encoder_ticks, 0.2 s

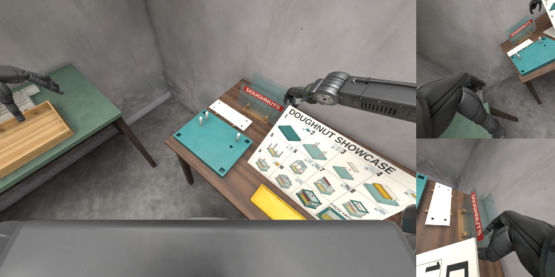R joints 102 64 -123 101 60 -36 48, 562 -322 200, 2 -1 -100, 99 13 2, 19, tips 12 17 105, 12 61 106, 5 36 62, -9 34 55, -18 33 50. L joints 135 102 -109 118 98 -79 -7, 392 410 391, 0 0 -100, -91 43 0, 81, tips 13 10 103, 18 -89 104, 3 -90 105, -11 -90 102, -24 -88 86. Torso joints 793. Base. Head 0 58. Camera 121 0 668, 52 0 -85, 0 -100 0
3203,2780,650,3199,2732,1634,2591,19,12,17,105,12,61,106,5,36,62,-9,34,55,-18,33,50,3579,3209,805,3387,3167,1150,1974,81,13,10,103,18,-89,104,3,-90,105,-11,-90,102,-24,-88,86,793,0,0,2048,2048,2712

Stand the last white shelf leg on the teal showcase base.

3230,2854,636,3227,2786,1642,2482,19,12,17,105,12,62,106,5,36,62,-9,34,55,-17,32,50,3579,3208,805,3385,3166,1151,1974,81,13,10,103,18,-89,104,3,-90,105,-11,-90,102,-24,-88,86,793,0,0,2048,2048,2712
